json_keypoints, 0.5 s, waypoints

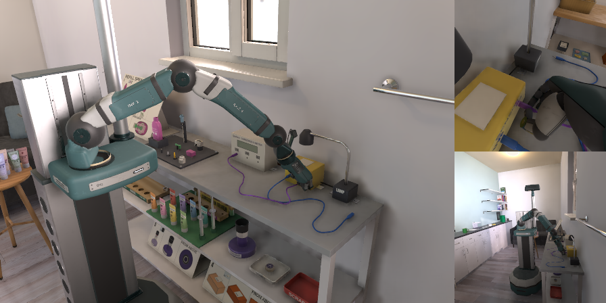R 455 579 26, -35 45 -82, 92 2 -38, 0, tips 18 35 106, 19 56 108, 6 43 74. Base. Camera 1130 -405 674, -67 62 -40, 69 72 -3
{"arm": {"points": [496.8, 525.7, 124.9, 445.9, 579.2, 29.7, 464.4, 579.5, 22.1], "thumb": [17.7, 34.7, 105.9], "index": [18.7, 55.6, 107.8], "middle": [6.1, 43.5, 73.9]}, "base": [0.0, 0.0, 0.000]}

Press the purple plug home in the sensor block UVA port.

{"arm": {"points": [496.7, 525.6, 125.1, 445.9, 579.0, 29.9, 464.4, 579.4, 22.3], "thumb": [20.7, 56.8, 92.0], "index": [23.1, 35.3, 93.1], "middle": [6.2, 43.6, 67.9]}}
